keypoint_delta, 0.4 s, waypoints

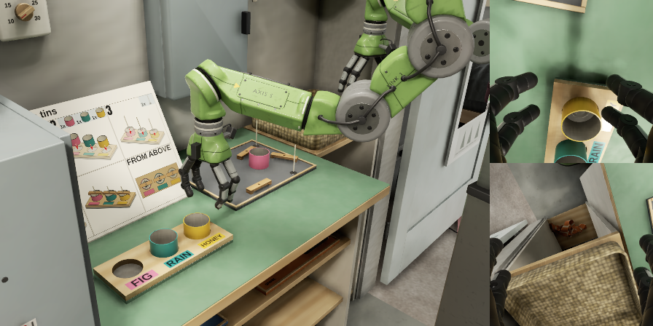R 350 415 1326, 0 100 0, -91 0 -41, 126, tips 18 -74 147, 18 74 147, -18 74 147, -18 -74 147. L -71 544 936, -1 100 -2, 81 0 -59, 65, tips 18 41 146, 18 -40 146, -18 -41 146, -18 40 146. Base. Camera 624, 1 45 90, 100 -1 0

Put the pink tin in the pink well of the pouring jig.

R500500500499500500499500500 L538497593505499498497500504t500500500i500499500m500499500r500501500
